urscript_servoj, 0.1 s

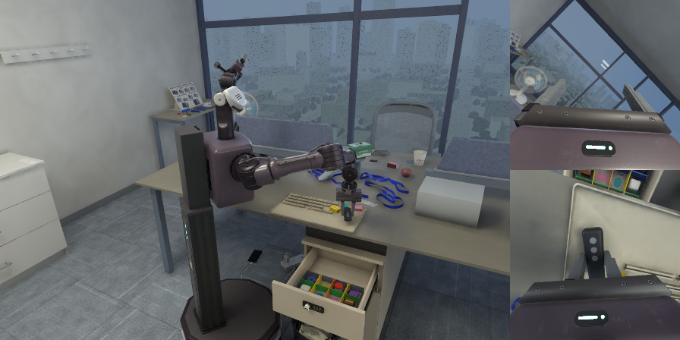R joints 107 33 -122 85 -69 16 86, 549 -207 348, 0 0 -100, -82 57 0, 33. L joints 78 58 -1 133 -1 -108 56, 296 441 999, 56 77 30, 46 -60 65, 110. Torso joints 595. Base. Camera -390 -1376 1179, 35 86 -38, 92 -40 -5
servoj([1.8712, 0.5695, -2.1257, 1.4786, -1.1994, 0.2847, 1.5031]) # right
rq_move(178) # right
servoj([1.3597, 1.0054, -0.0117, 2.3206, -0.0216, -1.8914, 0.9765]) # left
rq_move(0) # left
set_torso([0.595])
set_base([0.000, 0.000, 0.0000])

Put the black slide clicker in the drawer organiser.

servoj([1.9524, 0.6116, -2.1181, 1.5594, -1.2475, 0.3130, 1.5068]) # right
rq_move(186) # right
servoj([1.3590, 1.0055, -0.0111, 2.3227, -0.0211, -1.8929, 0.9761]) # left
